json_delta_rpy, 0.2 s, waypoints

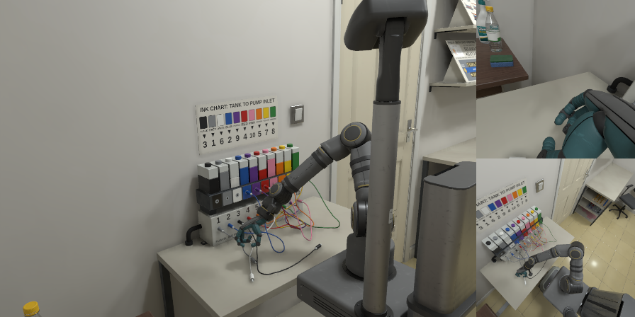R 388 196 90, -38 40 -83, 81 58 -10, 12, tips 15 22 91, 14 57 92, 6 37 62. Base. Camera -465 825 696, 79 -56 -26, -59 -81 -5

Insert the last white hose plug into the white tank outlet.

{"arm": {"position": {"x": -30.4, "y": 12.4, "z": -58.4}, "rotation": {"roll": 13.8, "pitch": 3.4, "yaw": 20.9}, "thumb": {"thumb_x": 0.1, "thumb_y": -0.1, "thumb_z": 0.0}, "index": {"index_x": -0.3, "index_y": -0.1, "index_z": 0.0}, "middle": {"middle_x": 0.0, "middle_y": 0.1, "middle_z": -0.2}}, "base": {"forward": 0.4, "left": -0.6, "turn_left": 0.0}}
